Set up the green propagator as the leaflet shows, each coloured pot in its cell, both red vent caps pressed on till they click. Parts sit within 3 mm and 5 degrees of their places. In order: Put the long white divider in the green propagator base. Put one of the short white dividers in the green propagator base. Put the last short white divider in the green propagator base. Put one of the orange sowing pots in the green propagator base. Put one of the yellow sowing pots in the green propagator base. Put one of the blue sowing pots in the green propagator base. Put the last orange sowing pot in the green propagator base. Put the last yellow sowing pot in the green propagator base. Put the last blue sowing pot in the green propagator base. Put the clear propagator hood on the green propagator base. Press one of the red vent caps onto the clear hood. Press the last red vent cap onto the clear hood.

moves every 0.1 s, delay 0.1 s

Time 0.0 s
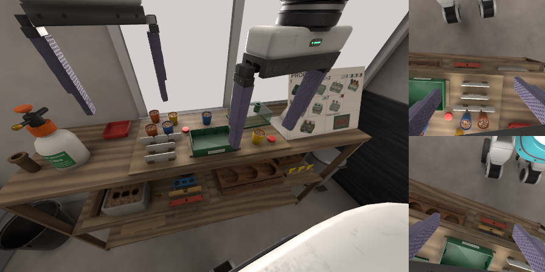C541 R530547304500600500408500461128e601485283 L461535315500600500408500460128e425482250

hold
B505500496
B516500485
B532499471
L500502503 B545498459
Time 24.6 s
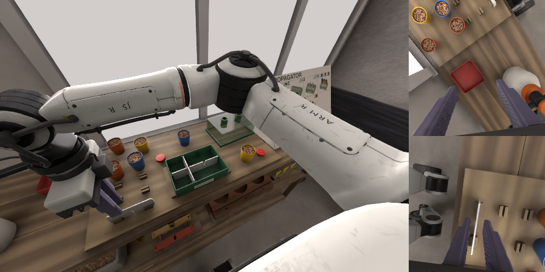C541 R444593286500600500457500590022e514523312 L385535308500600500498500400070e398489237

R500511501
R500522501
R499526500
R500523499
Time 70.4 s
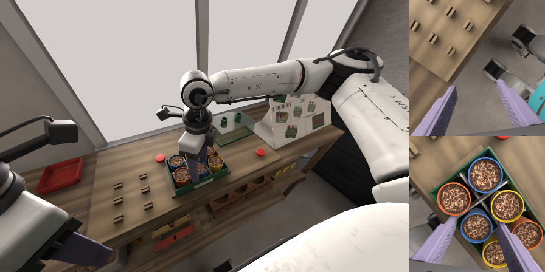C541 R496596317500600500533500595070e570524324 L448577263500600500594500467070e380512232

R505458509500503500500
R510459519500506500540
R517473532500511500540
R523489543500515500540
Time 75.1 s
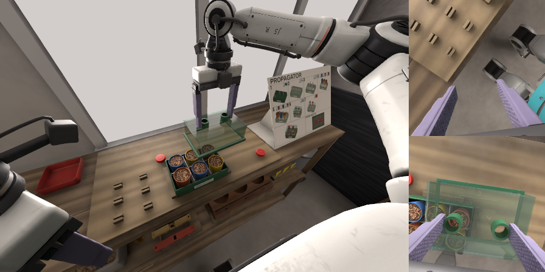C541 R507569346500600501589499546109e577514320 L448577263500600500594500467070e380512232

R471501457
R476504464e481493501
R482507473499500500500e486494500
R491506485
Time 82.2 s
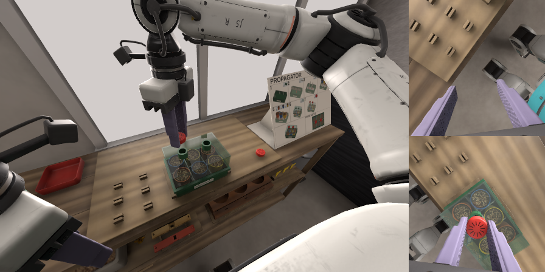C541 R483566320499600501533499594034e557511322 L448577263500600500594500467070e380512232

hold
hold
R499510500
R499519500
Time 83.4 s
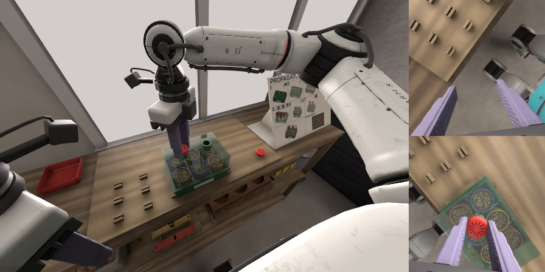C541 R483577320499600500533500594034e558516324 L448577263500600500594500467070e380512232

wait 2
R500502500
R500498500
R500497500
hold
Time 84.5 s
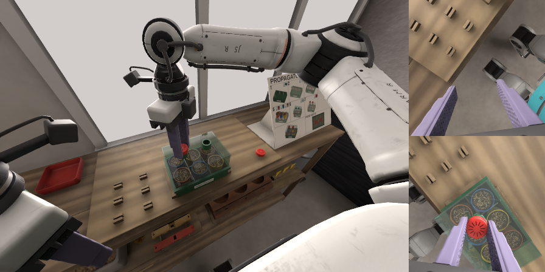C541 R483577319500600500533500595034e558516323 L448577263500600500594500467070e380511232

hold
hold
hold
hold
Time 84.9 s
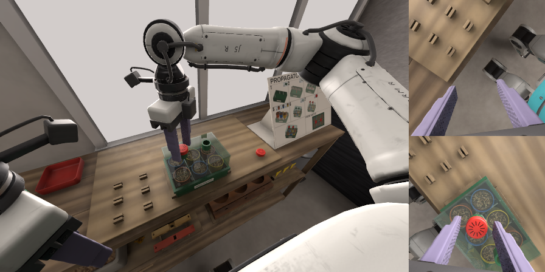C541 R483577320500600500533500594056e558515323 L448577263500600500594500467070e380512232

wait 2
R501485500
R506472502
R523477507
R541490513
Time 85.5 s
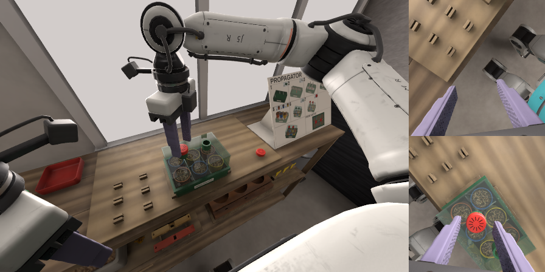C541 R484571320500600500533500595056e559513322 L448577263500600500594500467070e380511232

R550498517
R550499517
R550500516
R550500516e543509487
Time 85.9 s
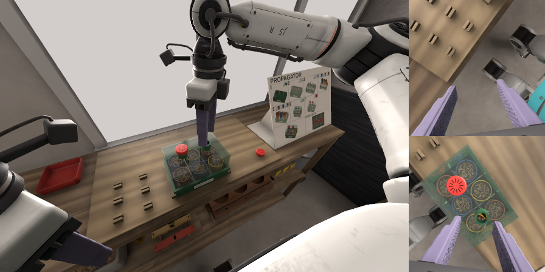C541 R504568326499600500533500594056e578515320 L448577263500600500594500467070e380512232

R550501516e541508484
R550500517
R550500517
R550500517
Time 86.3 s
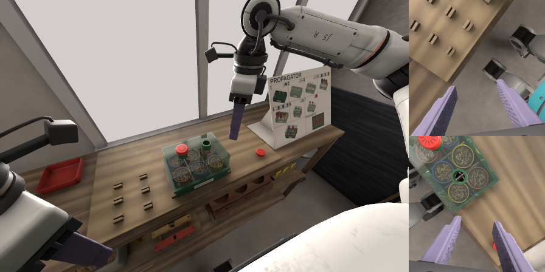C541 R526568334499600500533500595056e596520313 L448577263500600500594500467070e380512232

R550501516
R549504516
R541517514
R531531510
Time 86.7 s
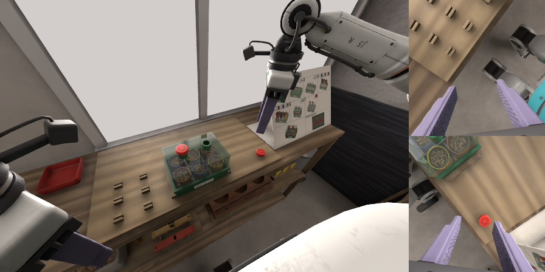C541 R548569341499600500533501595056e610526305 L448577263500600500594500467070e380512232

R517543506
R506549502
R501545500
R499535500e503505497
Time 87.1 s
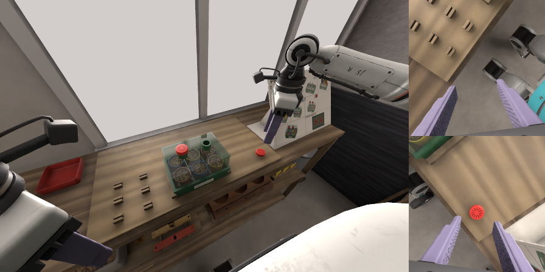C541 R557586344500600499533501595056e616533300 L448577263500600500594500467070e380512232

R499519500e502501498
Re500498499
R500500500
hold
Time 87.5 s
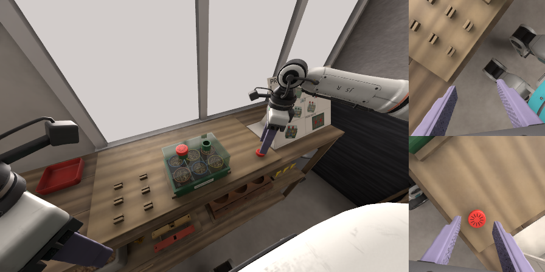C541 R556596344500600500533500595056e616534299 L448578263500600500594500467070e380512232

R500502500
R500512500
R500522500
R500525500
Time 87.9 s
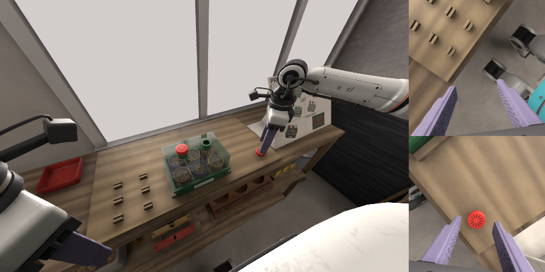C541 R556598344500600500533500595056e617534299 L448577263500600500594500467070e380511232

R500522500
R500513500
hold
R500500500
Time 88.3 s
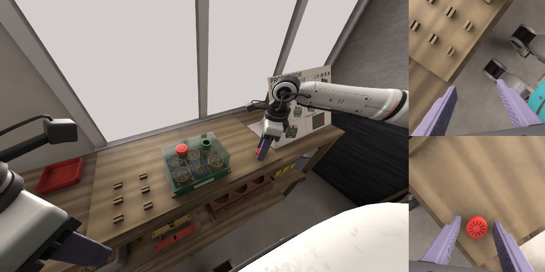C541 R556607344500600500533500595056e616536299 L448577263500600500594500467070e380511232

hold
R500500500500500500460
R500500500500500500460
R500500500500500500460
R500500500500500500460
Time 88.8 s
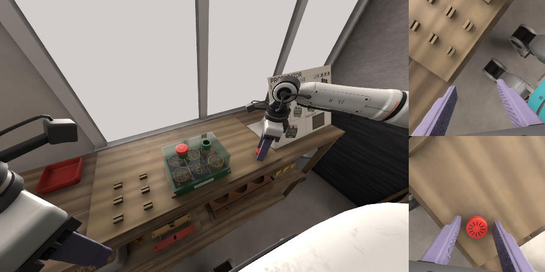C541 R556607344500600500533500595054e617536299 L448577263500600500594500467070e380511232

R500500500500500500465
hold
R500497500
R500485500
R500470500
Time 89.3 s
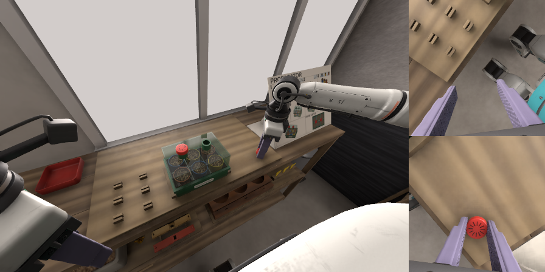C541 R556606344500600500533500595034e617536299 L448577263500600500594500467070e380511232

R500457500
R500450500
R500448500
R498448500
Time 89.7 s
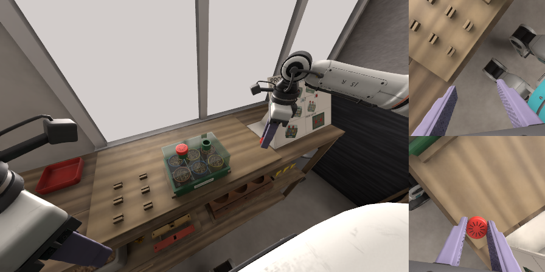C541 R556589344499600500533500594034e616533299 L448577263500600500594500467070e380511232

R492451498
R483457495e484480513
R468472491
R455487488
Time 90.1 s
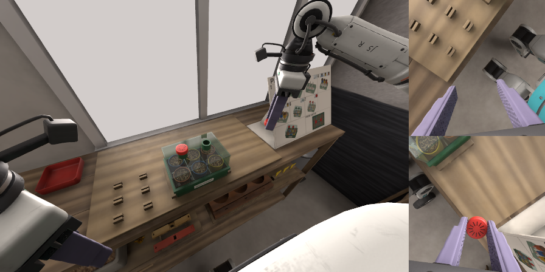C541 R553568343500600500533500595034e611526303 L448577263500600500594500467070e380511232

R450497486
R449500485
R449501485e468487517
R449501486e464486516
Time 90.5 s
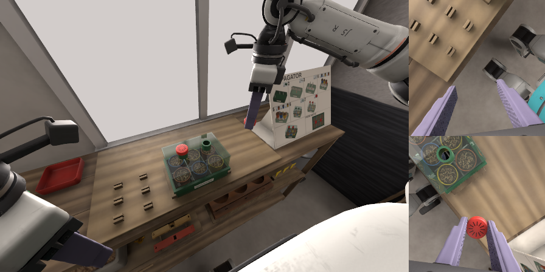C541 R532565337501600500533500594034e599521312 L448578263500600500594500467070e380512232

R449500487e462488515
R451501486e461490513
R459504488
R469507491
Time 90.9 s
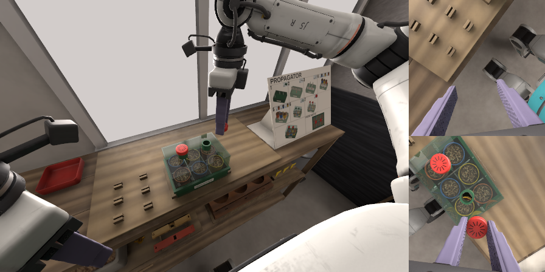C541 R510565331501600500533500594034e582515319 L448577263500600500594500467070e380511232

R483505496
hold
R500500500
hold
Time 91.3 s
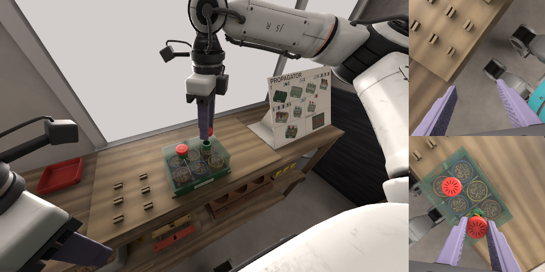C541 R501567328500600500533500594034e574514321 L448577263500600500594500467070e380512232

R500501500
R500509500
R500518501
R499519501
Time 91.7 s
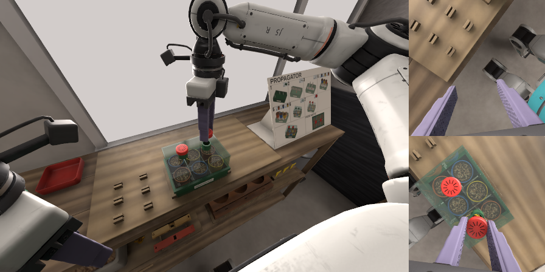C541 R501569328500600500533500595034e575515321 L448577263500600500594500467070e380512232

R500515500
R500511500
R500509500
R500509500
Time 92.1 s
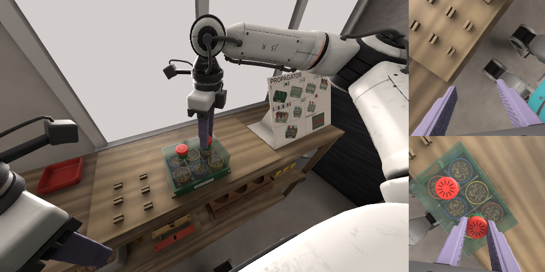C541 R501576328500600500533500595034e575518322 L448577263500600500594500467070e380512232

R500508500
R500507500
R500507500
hold
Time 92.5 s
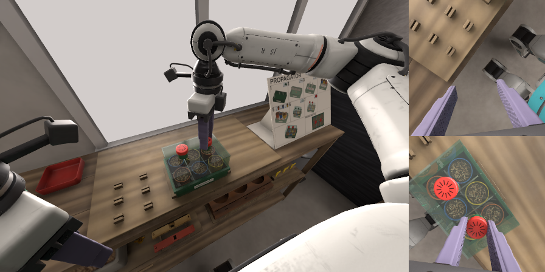C541 R501577328500600500533501594034e575519322 L448577263500600500594500467070e380512232

hold
R500502500
R500498500
R500497500
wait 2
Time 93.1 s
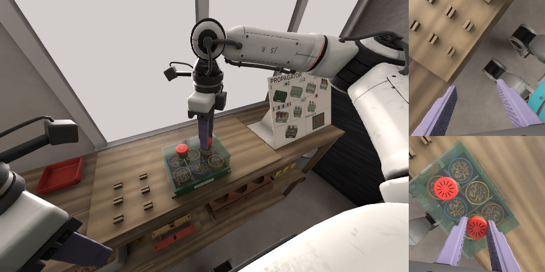C541 R501576328500600499533501594034e575519322 L448577263500600500594500467070e380512232

hold
R500501501
R500502501501500500523
hold
hold
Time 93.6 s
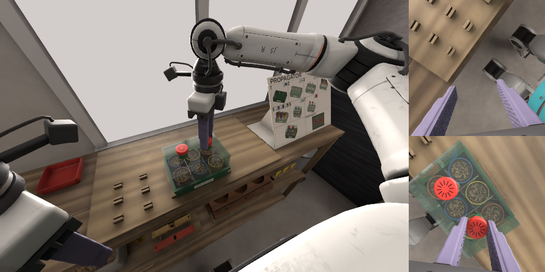C541 R501577328500600499533501594034e575519322 L448577263500600500594500467070e380512232

hold
hold
hold
hold
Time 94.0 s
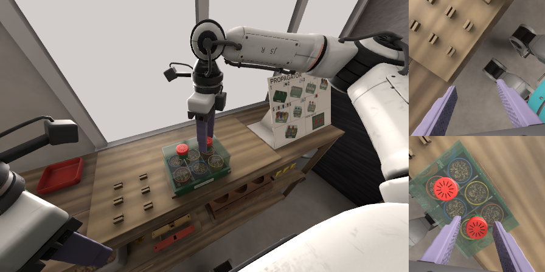C541 R501577328500600500533500594057e575519322 L448577263500600500594500467070e380512232

hold
R500487500
R502474500
R512469503
R524471507
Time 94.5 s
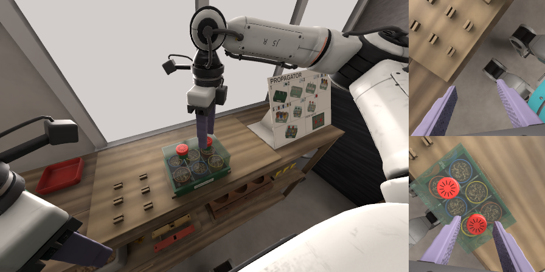C541 R501571328500600500533500595057e575517321 L448577263500600500594500467070e380512232

R535479512e527494489
R542489513
R545493513
R544494513
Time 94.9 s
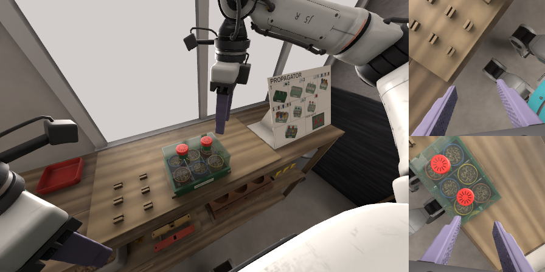C541 R515562333500600500533500594057e586515317 L448577263500600500594500467070e380512232

R537495512
R528496509e517501490
R516497505e509497493
hold
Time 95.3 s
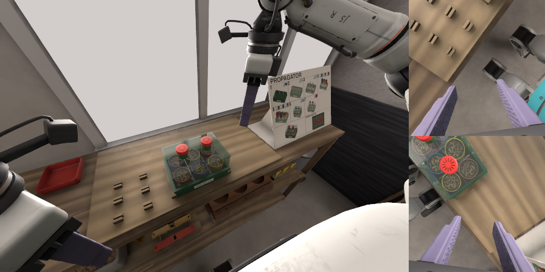C541 R532560338499600500533500595057e598518312 L448577263500600500594500467070e380512232

hold
hold
hold
hold
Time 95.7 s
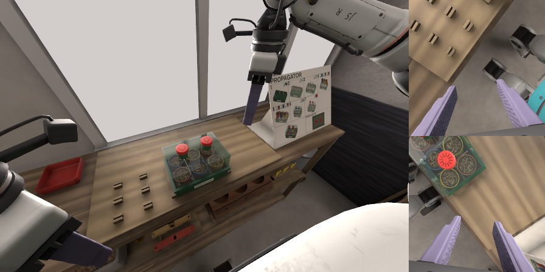C541 R533559338500600500533500595057e598517311 L448577263500600500594500467070e380511232

hold
hold
hold
hold
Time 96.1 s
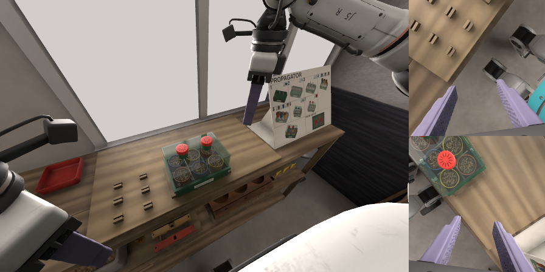C541 R533559338500600500533500594057e598517311 L448577263500600500594500467070e380511232

hold
hold
hold
hold
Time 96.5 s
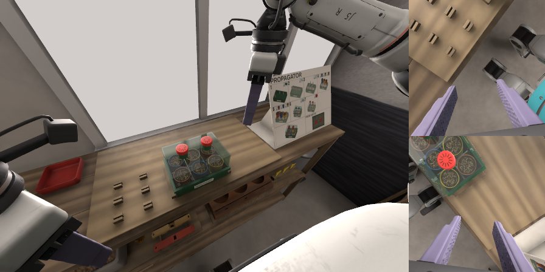C541 R533559338500600500533500594057e598517311 L448577263500600500594500467070e380511232

done
